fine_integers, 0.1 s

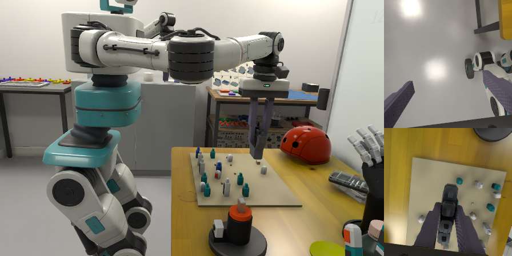R 511 -223 184, 0 1 -100, -100 -2 0, 26. L 220 380 275, 0 0 -100, 0 -100 0, 128. Base. Camera 265 -973 432, 7 95 -29, 100 -5 5
51122,-22304,18361,-22406,21909,40,2573,22014,38032,27475,31396,9,-10,12800,0,0,0

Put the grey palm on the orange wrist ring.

48708,-28036,19361,-22380,22059,24,0,21988,38049,27461,31414,7,-5,12800,-18,-4,3
